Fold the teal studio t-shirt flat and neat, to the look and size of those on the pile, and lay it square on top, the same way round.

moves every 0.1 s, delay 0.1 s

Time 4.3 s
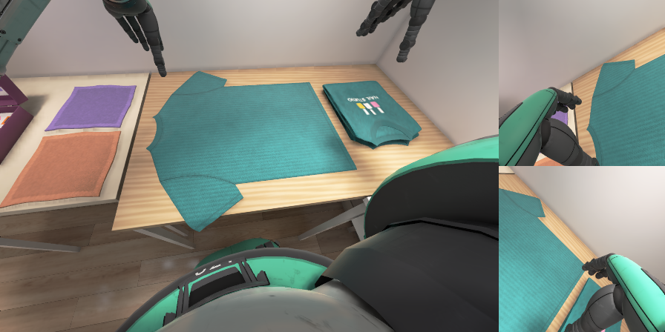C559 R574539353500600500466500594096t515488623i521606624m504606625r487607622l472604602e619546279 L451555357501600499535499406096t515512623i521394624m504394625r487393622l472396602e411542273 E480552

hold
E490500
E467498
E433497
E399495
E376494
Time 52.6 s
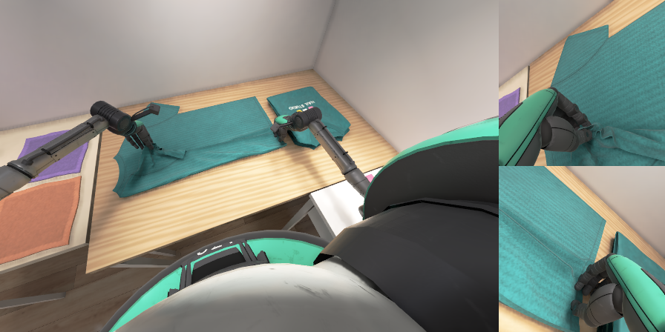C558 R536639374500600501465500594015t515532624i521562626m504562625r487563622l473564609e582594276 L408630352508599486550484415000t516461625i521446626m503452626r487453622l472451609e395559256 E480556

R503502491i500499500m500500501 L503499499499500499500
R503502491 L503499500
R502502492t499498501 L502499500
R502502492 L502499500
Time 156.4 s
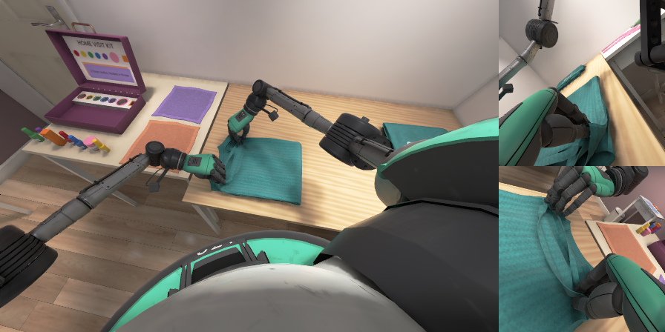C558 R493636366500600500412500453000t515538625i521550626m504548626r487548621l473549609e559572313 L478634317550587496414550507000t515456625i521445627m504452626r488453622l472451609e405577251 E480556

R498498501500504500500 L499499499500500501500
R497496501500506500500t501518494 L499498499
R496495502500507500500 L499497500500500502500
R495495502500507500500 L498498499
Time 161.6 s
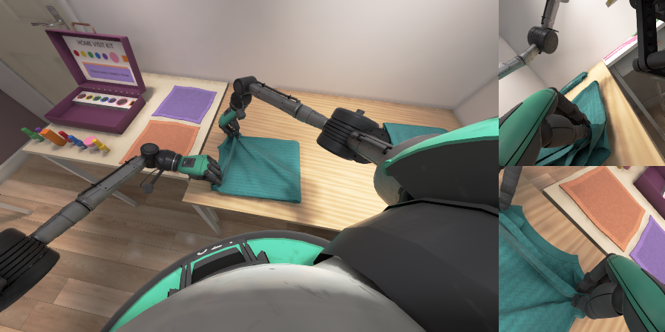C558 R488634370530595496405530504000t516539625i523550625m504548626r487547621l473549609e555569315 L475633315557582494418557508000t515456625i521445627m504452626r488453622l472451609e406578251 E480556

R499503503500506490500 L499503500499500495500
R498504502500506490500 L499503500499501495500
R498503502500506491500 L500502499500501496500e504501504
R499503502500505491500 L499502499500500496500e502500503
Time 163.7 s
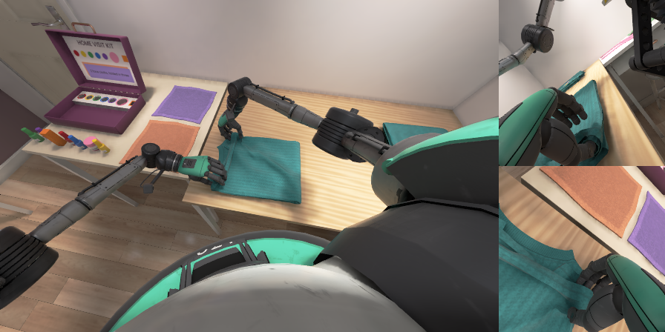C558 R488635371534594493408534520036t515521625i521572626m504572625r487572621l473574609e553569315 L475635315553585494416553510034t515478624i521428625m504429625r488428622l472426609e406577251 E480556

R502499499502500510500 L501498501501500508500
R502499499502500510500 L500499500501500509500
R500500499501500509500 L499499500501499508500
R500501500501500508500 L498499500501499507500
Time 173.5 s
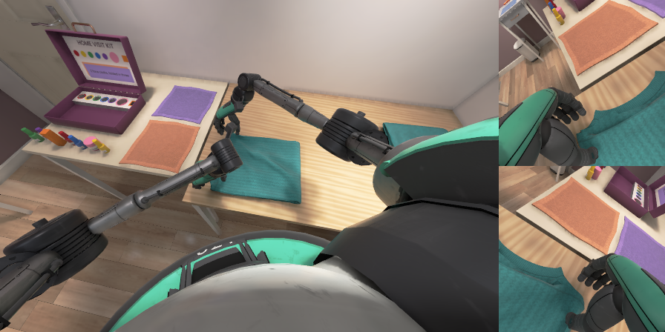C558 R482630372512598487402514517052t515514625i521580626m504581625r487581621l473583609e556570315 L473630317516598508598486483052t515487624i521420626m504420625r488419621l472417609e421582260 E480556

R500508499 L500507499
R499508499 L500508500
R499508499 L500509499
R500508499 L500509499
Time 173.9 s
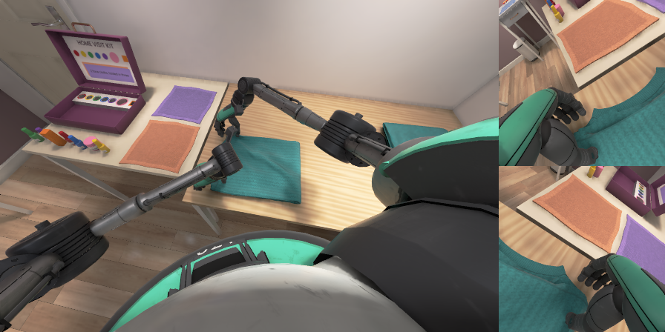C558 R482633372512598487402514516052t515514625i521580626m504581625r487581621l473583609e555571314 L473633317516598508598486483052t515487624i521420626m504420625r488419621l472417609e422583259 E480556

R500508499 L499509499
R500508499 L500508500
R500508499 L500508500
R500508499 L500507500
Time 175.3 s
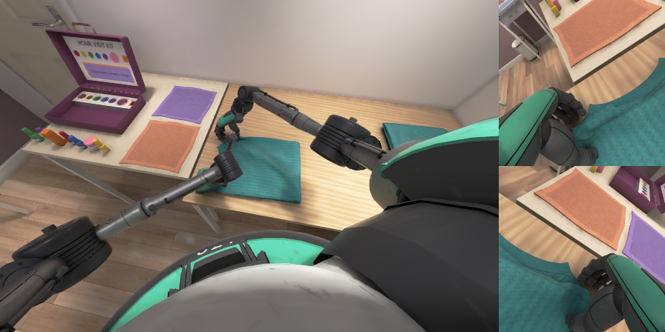C558 R482639371511599488402513517050t515514625i521579626m504579625r487580621l473582609e553573313 L473640316515598508598486483051t515487624i521421626m504420625r488420621l472419609e423585257 E480556

R505504499t500505500i500495500m500496501r500495500l500495500 L504503499t500495500i500505500m500504501r500505500l500506500
R505504499t500505500i500494500m500496501r500495500l500495500 L504503499t500496500i500506500m500504501r500505500l500506500
R505503499i500494500m500496501r500495500l500495500 L504503499500500498500t500496500i500506500m500504500r500505500l500506500
R506503499499500498500t500505500i500494500m500495501r500495500l500495500 L504503499t500496500i500506500m500504500r500505500l500506500
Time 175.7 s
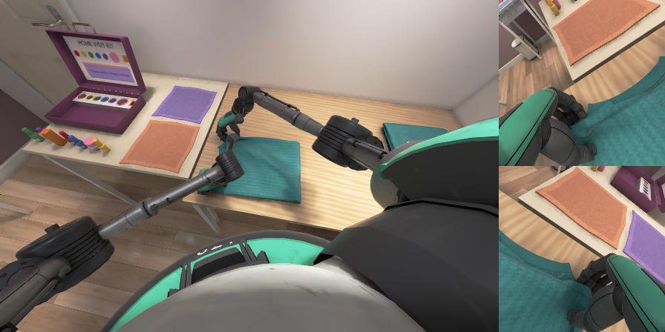C558 R483639371512599488402514517039t515519625i521572626m504574625r488573622l473575609e554573313 L474640316516598508598486483040t515481624i521428626m504425625r488427621l472427609e424585258 E480556

Rt500505500i500494500m500495500r500495500l500495500 L503503500t500496500i500506500m500504500r500505500l500505500
R505503499t500505500i500494500m500495500r500495500l500495500 L504502500t500496500i500506500m500504501r500505500l500505500
R505503499499501499500t500506500i500494500m500495500r500495500l500495500 L504502499500500499500t500496500i500506500r500505500l500505500
R506503500t500506500i500493500m500495500r500495500l500495500 L504502499t500496500i500507500m500504501r500505500l500505500
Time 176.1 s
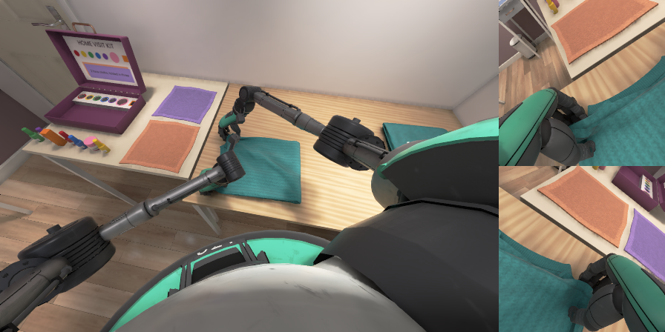C558 R484639371513598488403515516029t515524625i521566626m504569625r488567622l473569609e555573313 L476640316517598508597484483030t515477624i521434626m504431625r488433621l472433609e424585257 E480556

R505503500499500498500t500506500i500493500m500495500r500495500l500495500 L503502499499500499500t500496500i500507499m500504500r500505500l500505500e500499502
R505503499t500507500i500493500m500495500r500495500l500495500 L504502500499500499500t500496500i500507499m500504500r500505500l500505500e501499502
R504503499t500507499i500493499m500494499r500495500l500495500 L503502500t500495500i500507499m500505500r500505500l501505500e501500501
R504503500t501508499i500492499m500494499r500495500l500495500 L503502500t500495500r500505500l501505500e501500500
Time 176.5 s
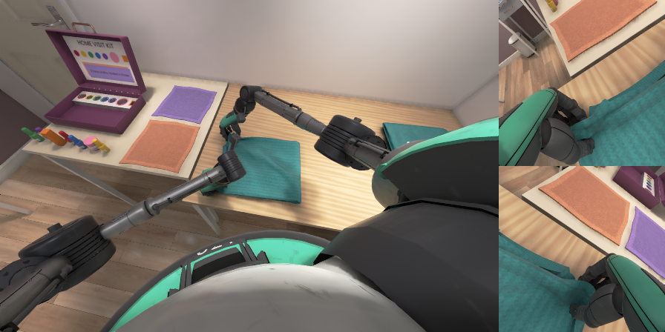C558 R486639370515598487403517517018t514528625i521559626m504564626r488561622l473563609e556573313 L477640316519598507597483483021t515474624i521440626m504435625r488439621l472440609e424585258 E480556

Rt501504499i500492499m500494500r500495500l500495500 Lt500494500i500506500m500505500r500505500l500505500
Ri500497499m500495500r500495500l500495500 L501502500500500500500t500494500i500507500m500505500r500505500l500505500
Rm500494500r500495500l500495500 Lt500493500i500508499m500505500r500505500l500505500
Rm500493499r500495500l500495500 Lt500498500i499504499m500505500r500505500l500505500
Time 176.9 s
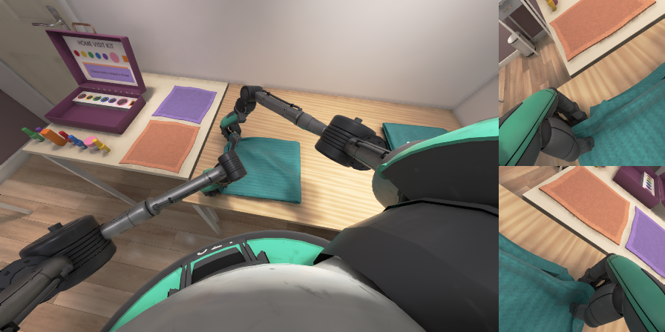C558 R486639370515598487403517517014t515529625i522557626m504559626r487555622l473557609e556573313 L477640316519598508597482483015t515471625i522443627m504440626r488445622l472446609e424585258 E480556

Rm500493499r500494500l500495500 Lt500498499m500506500r500505500l500505500
Rm500493499r500494500l500495500 Lm500506500r500505500
Rm500492499 Lm500507499r500504500
Lm500508499r500503500
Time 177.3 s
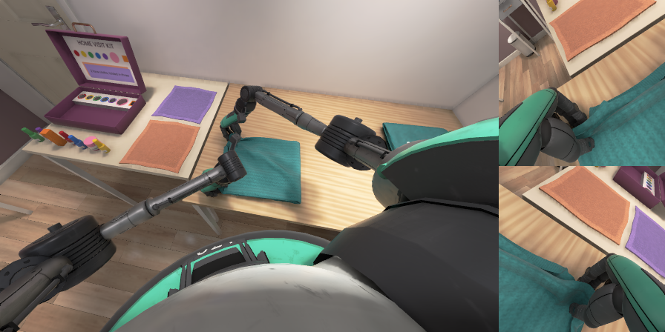C558 R486639370515598487403517517013t515528625i522557626m503554627r487549622l473551609e556573313 L477640316519598508597482483013t515473625i521444627m504445627r488451622l472451609e424585258 E480556

Rt500510498i499496499m501496498 Li500502499m500508499
Rt502522494i499490497m501494496 Lt500493499i500505498m500503498
Rt503532489i499485494m501491495 Lt501485497i500509497m500504497
Rt503533487i499484493m501489494 Lt502474492i499514495m500506495
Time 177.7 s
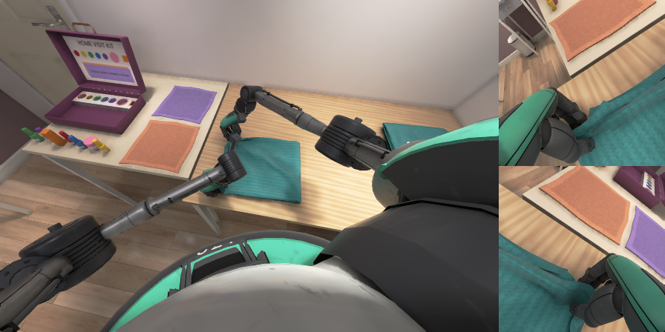C558 R486639370515598487403517517008t515531625i521554625m504553627r487548622l473549609e556573313 L477640316519598508597482483012t515473625i521445626m504448627r488453622l472451609e424585258 E480556

Lt504466487i498518493m501510495
Rt503531487
Lt504469488i500517493
Ri497485493m501488494
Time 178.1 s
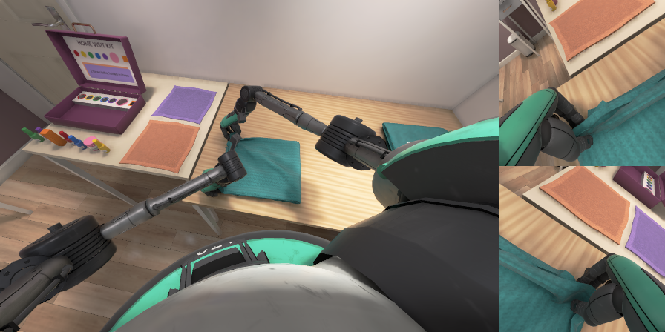C558 R486639370515598487403517517005t515533624i523553625m503553627r487548622l473549609e556573313 L477640316519598508597482483005t514468624i516448626m505448626r488453622l472451609e424585258 E480556

Lt504469488i503518493m500510495
Li501519492
Ri498484493 Lm500511494
Lt504468487
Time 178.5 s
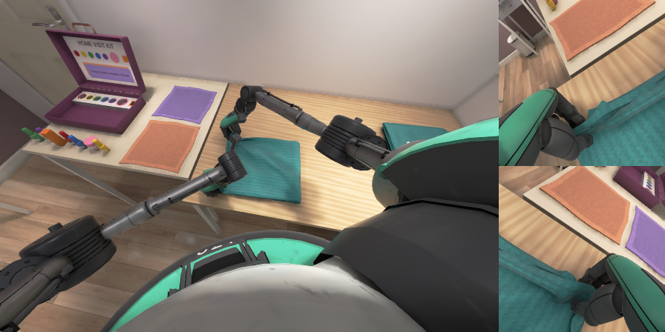C558 R486639370515598487403517517005t515533624i521554625m501553626r487547622l473549609e556573313 L477640316519598508597482483005t515468625i519447626m504448626r488453622l472451609e424585258 E480556

hold
Lm501512494
hold
hold
hold
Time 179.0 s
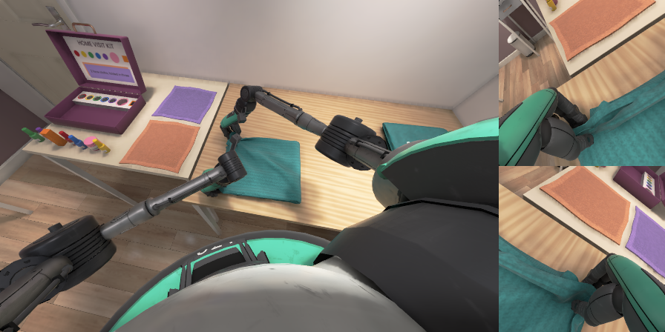C558 R486639370515598487403517516005t514533624i516554625m501553626r487547622l473549609e556573313 L477640316519598508597482483005t516468625i521448626m505448627r488453622l472451609e424585258 E480556

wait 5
R502500501 L500498500
R503495500e508497502 L501493500500500501500
R503491500500500501500 L502489500500500502500i498519492
R504487500500500502500 L503486500
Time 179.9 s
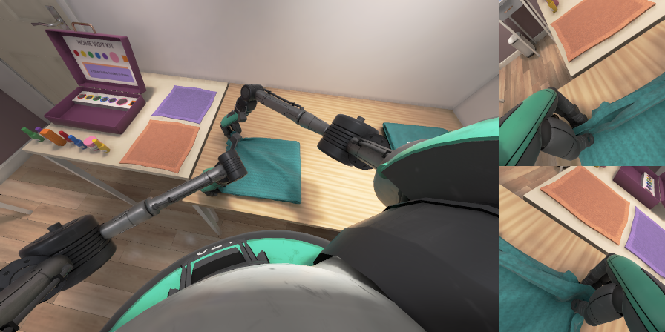C558 R487638370515598487403517516004t514534624i516554625m501552626r487547622l473549609e557572313 L478638315518598508597483483005t516468625i521448626m505448627r488453622l472451609e424585258 E480556

R504484500 L503483499500500502500
R505483499501500502500 L504482498500500502500i498519492e502493508
R505482499501500503500t504530488 L506482498500500502500e498481519
R506482499500501503500 L507482499500500503500e495469529
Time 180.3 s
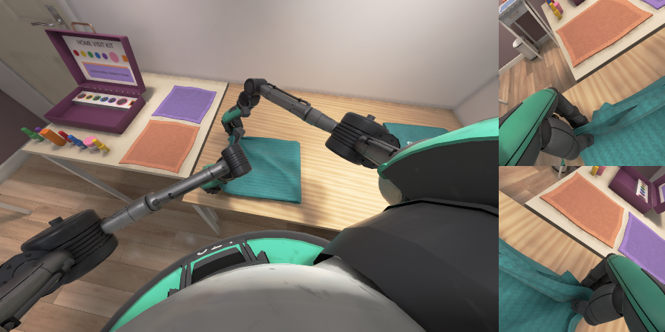C558 R488631370512599488402514516004t515535624i516555625m501552626r487547622l473549609e562572314 L479631315516598508598486483005t516468625i521449626m505448627r488453622l472451609e425583260 E480556

R508482499500501503500 L508482499500500504500e497464532
R509482499500500504500i503482493m503488495 L508481498500500504500e501464529
R510482498500500504500t504530487 L509481498500500504500e505466525
R510482498501500504500i503481493 L511482498500500504500e509468522
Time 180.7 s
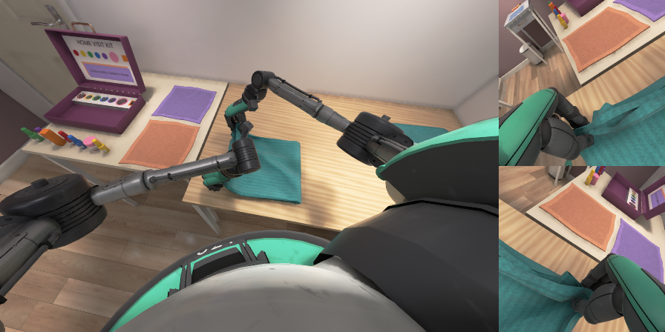C558 R491624369507599488402509517003t515536624i516556626m501552627r487547622l473549609e568571313 L482624314510599509598491483005t516468625i521449626m505448627r488453622l472451609e424570272 E480556

R511484498501500503500i504480493m504488494 L511484498500500503500e511471519
R511485498500500503500t503530487 L511485497501500503500e512474517
R510486498500500503500 L510486498500500503500e513477514
R510487498500500503500m501487493 L510488498500500503500e513480512
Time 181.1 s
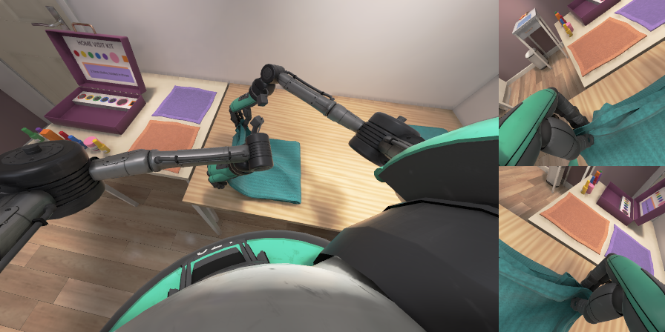C558 R496618369502599489402504517003t517536625i516555626m504552627r487547622l473549609e575570311 L486618314505599510598496483005t516468625i521449626m505448627r488453622l472451609e428558280 E480556

R509489498500500503500 L510489498500500503500e513482509
R508492498500500502500i503480492 L508492498e511487507
R505494499m504488494 L505494499e506492504
hold
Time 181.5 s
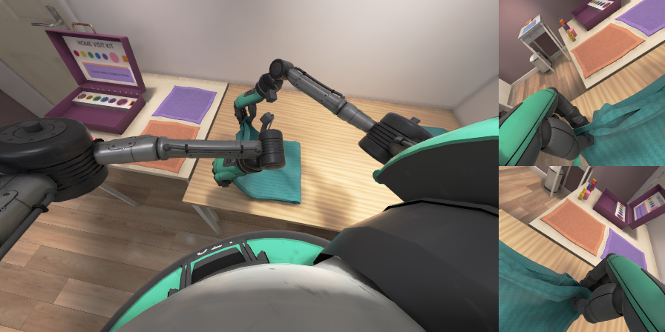C558 R499613368498599490401500517001t518536625i521555627m501550627r487547622l473549609e579569310 L489614313502599510599500483005t516468625i521449626m505448627r488453622l472451609e434551284 E480556

hold
hold
R500499500
R500499500
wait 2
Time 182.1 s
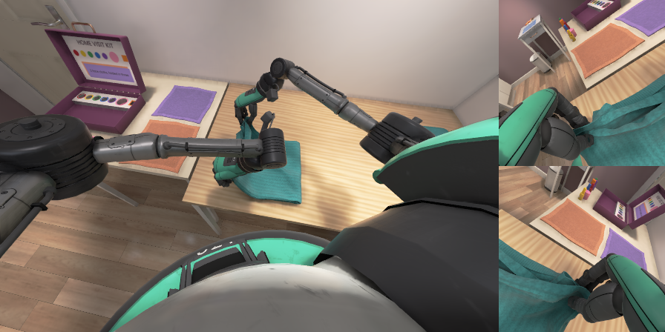C558 R499613368499599490401500517002t522536625i526554627m507551627r487547622l473549609e580569310 L490613313502599510599499483005t516468625i521449626m505448627r488453622l472451609e434550285 E480556

R504497500500501501500 L502496500500501501500
R508493500500502502500 L505493500501502502500e506491503
R511490500500503502500 L507490500501503502500e508487505
R512489499501503502500 L507489500501503502500e508486505
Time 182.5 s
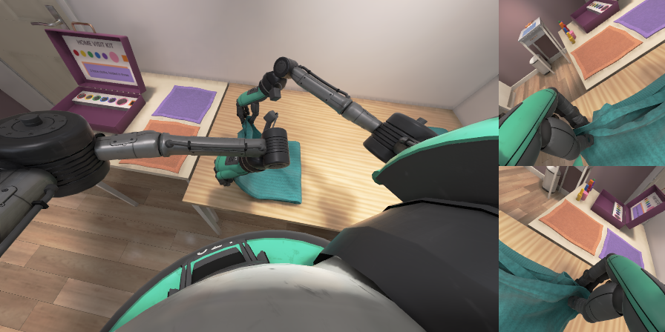C558 R501612368497599490402499519002t522536625i526554627m507551627r487547622l473549609e582568309 L491612313501599511598501481005t516468625i521449626m505448627r488453622l472451609e435549285 E480556

R514489499501503502500 L508488500500504503500e508488504
R514486500501504502500 L508487501501504503500e510485504
R514486500500504503500 L508486502501504503500e510483504
R515486499500504503500 L508486502501504503500e510483504
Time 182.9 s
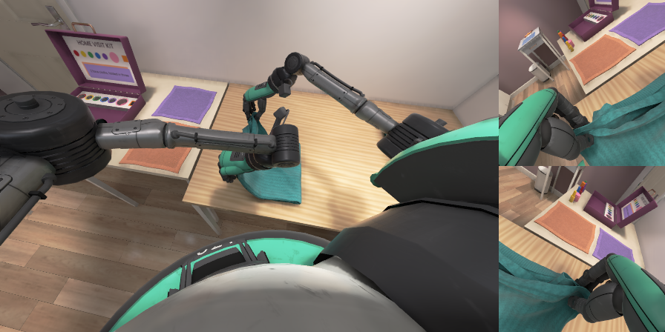C558 R506607368493599492403495524002t522536625i526554627m507551628r487547622l473549609e588567307 L494607314498599512597505476005t516468625i521449626m505448627r488453622l472451609e439543287 E480556

R516485500500504503500 L508484503500505503500e509483503
R516484500501505503500 L507483503500505503500e508484502
R516482500501505503500 L506482503501505503500e508482502
R517482499501505503500 L506483503501505503500e509482502
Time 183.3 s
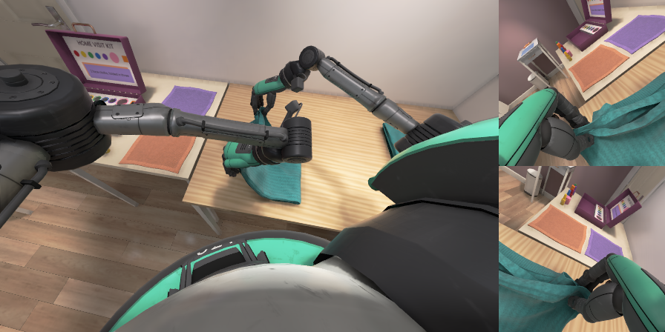C558 R513601368488599494405491530002t521536625i526554627m507551628r487547622l473549609e595564303 L497600315495599512595509470004t516468625i521449626m505449627r488453622l472451609e443536288 E480556

R517482500500505503500 L505482503501505503500e507482501
R517480500501506504500 L504480504501506504500e505481500
R517480500502507504500 L502480505502507504500e505482500
R517481500502508504500 L502480506503508504500e502482499
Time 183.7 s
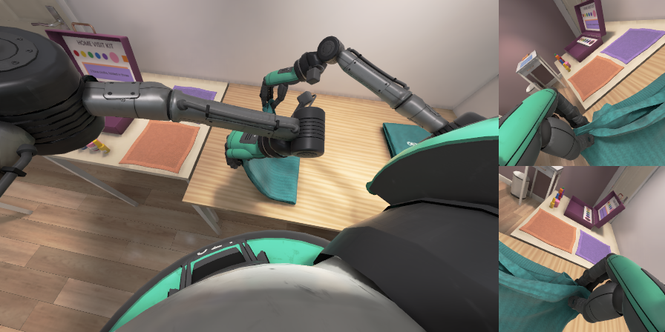C558 R520593368483598496409485538002t521536625i526554627m507551628r487547622l473549609e602560299 L498593317491598515591514462004t516468625i521449626m505449626r488453622l472451609e446528289 E480556

R517480501502508504500 L502479507503508505500
R517478502502508505500 L502478509503508505500
R516481501502508505500 L501481509502508505500
R516479502502508505500 L501479510503509504500
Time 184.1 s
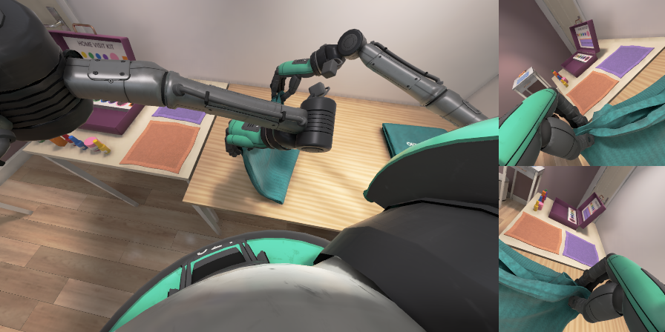C558 R526585369476597502415478547002t521536625i526554627m507551628r487547622l473549609e610553294 L499585320486597520585522453004t517468625i521449626m505449626r488453622l472451609e447522289 E480556

R515479502502508504500 L500479511503508504500
R513479502502508504500 L500479511503508505500e497490498
R511480502503508504500 L500479511503508505500e496491498
R510481503503508504500 L500480511503508504500e496496499
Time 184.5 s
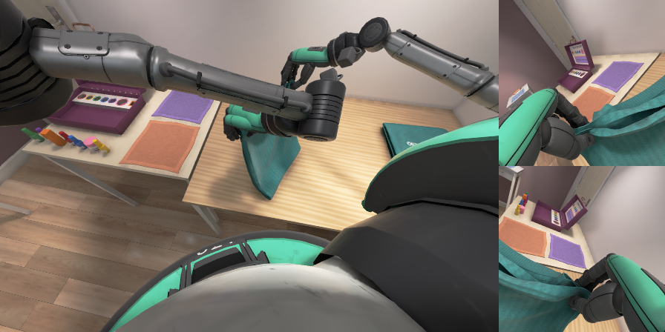C558 R532576370471595508422471556002t520536625i526554627m507551628r487547622l473549609e616542289 L499576325483595525578529444004t517468625i521449626m505449626r488453622l472451609e446516287 E480556

R509480503503507504500e506474494 L499480511503507503500e494496499
R508481502503507503500 L498482510503506503500
R508483502503507503500 L498483510503506503500
R512482504503508503500 L498484511503506503500
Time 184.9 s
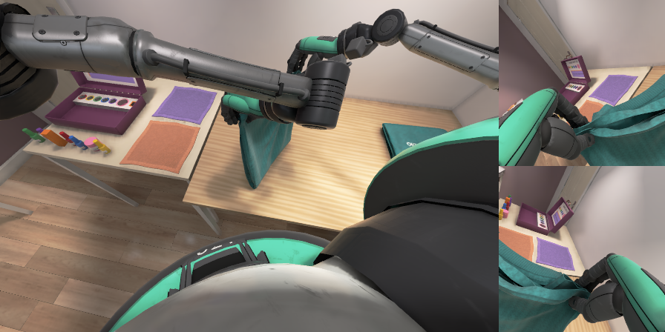C558 R535569371467593515430465562002t520536625i526554627m507552628r487547622l473549609e619536285 L499569330481593531570535438004t518468625i521449626m505449626r488453622l472451609e444515287 E480556

R508482503503506503500 L497484511503506503500
R505484503503506503500 L496485510503506503500e492496498
R503486502503505502500t499530487 L496486509503505503500e490501499
R503487502502505502500 L496487508503505502500e491501499
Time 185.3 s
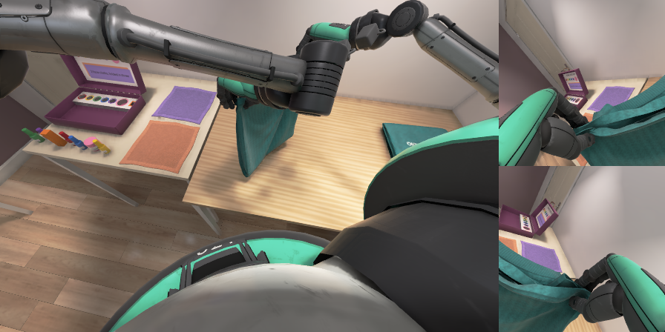C558 R538562373465591522437460567002t520536625i526554627m507552628r487547622l473549609e619545281 L497562335480591536563540434004t518468625i521449626m505450626r488453622l472451609e441511286 E480556

R503488502502504502500 L497488508502504502500
R502490502502504502500 L498489507502504502500
R501494501 L499494504
hold
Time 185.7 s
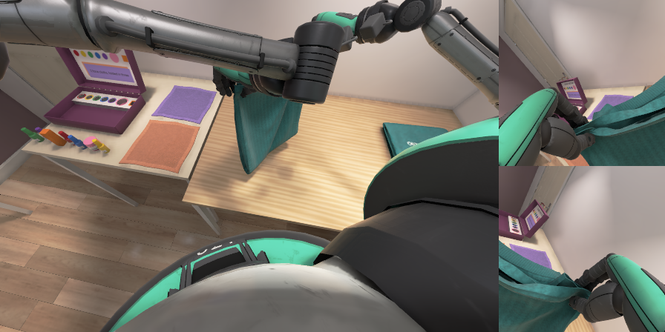C558 R539557374464589527442456569002t520537625i526554627m507552628r487547622l473549609e619547280 L496557338480590540558544431004t518468625i521449626m505450626r488453622l472451609e439510285 E480556

hold
hold
hold
R500499499 L500499499
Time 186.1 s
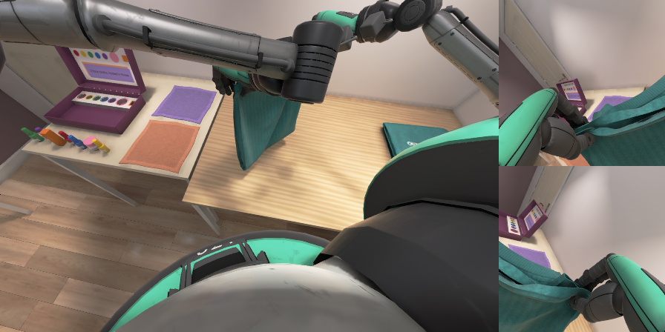C558 R539557374464589527442456569002t520537625i526554627m507552628r487547622l473549609e619547280 L496557338480589540558544431004t518468625i521449626m505450626r488453622l472451609e438509285 E480556

R499498499
R498499499
hold
hold
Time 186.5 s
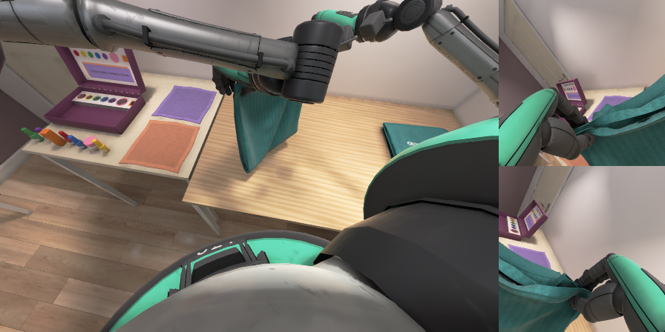C558 R539557374464589527442456569002t520537625i526554627m507552628r487547622l473549609e619547280 L496557338480589540558544431004t518468625i521449626m505450626r488453622l472451609e438509285 E480556

hold
hold
hold
hold
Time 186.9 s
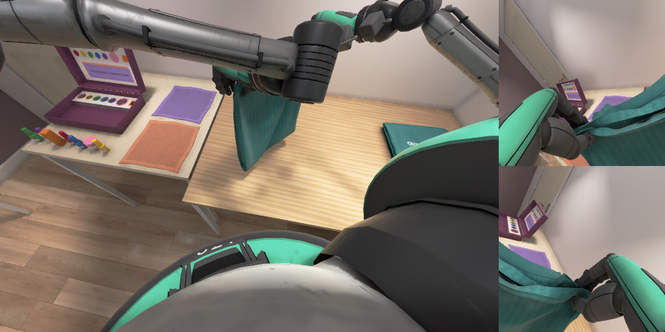C558 R539557374464589527442456569002t520537625i526554627m507552628r487547622l473549609e619547280 L496557338480589540558544431004t518468625i521449626m505450626r488453622l472451609e438509285 E480556

hold
hold
hold
hold
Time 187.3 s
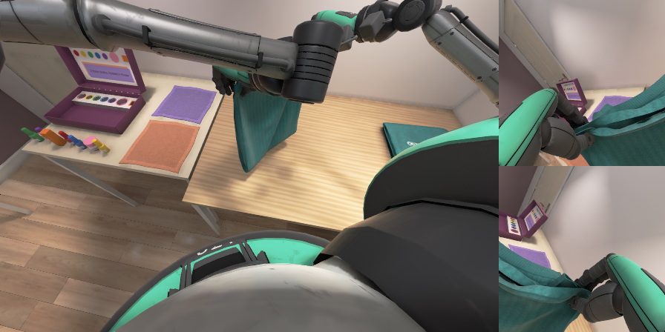C558 R539557374464589527442456569002t520537625i526554627m507552628r487547622l473549609e619547280 L496557338480589540558544431004t518468625i521449626m505450626r488453622l472451609e438509285 E480556

hold
hold
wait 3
B500500499
B500498493
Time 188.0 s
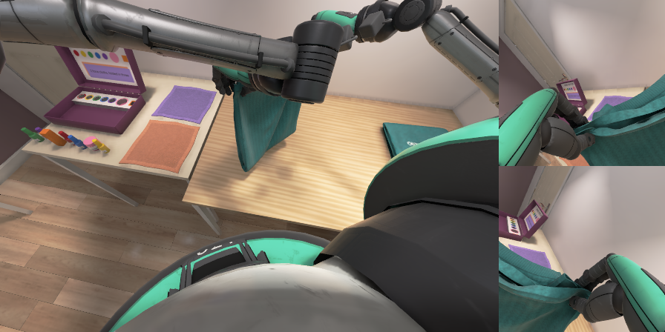C558 R539557374464589527442456569002t520537625i526554627m507552628r487547622l473549609e619547280 L496557338480589540558544431004t518468625i521449626m505450626r488453622l472451609e438509285 E480556

B501495483
B501492471
B501490460
B501487450
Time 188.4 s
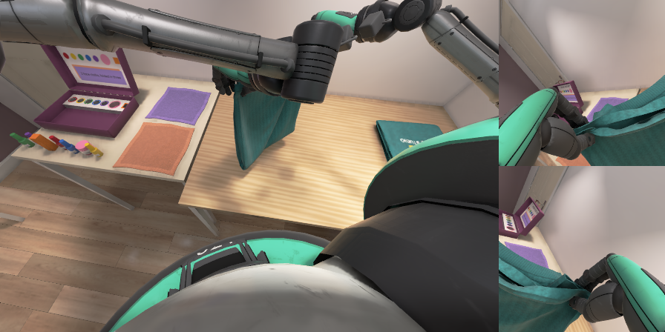C558 R539557374464590527442456569002t519537625i526554627m507552628r487547622l473549609e620547280 L496557338480589540558544431004t518468625i521449626m505450626r488453622l472451609e439509285 E480556

B502484441
B502482433
B502481427
B502479422
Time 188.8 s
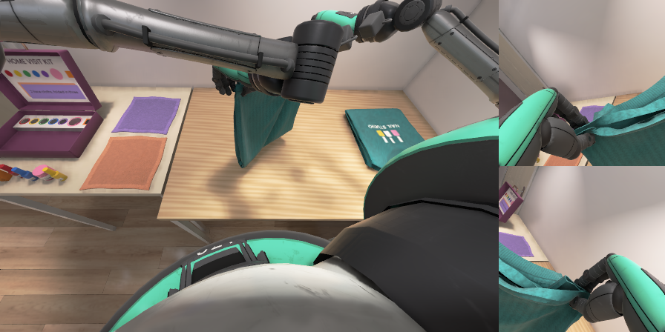C558 R539557374464589527442456569002t519537625i526554627m507552628r487547622l473549609e619547280 L496557338480589540558544431004t519468625i521449626m505450626r488453622l472451609e439509285 E480556

B502478418
B501478416
B501478416
B502478418
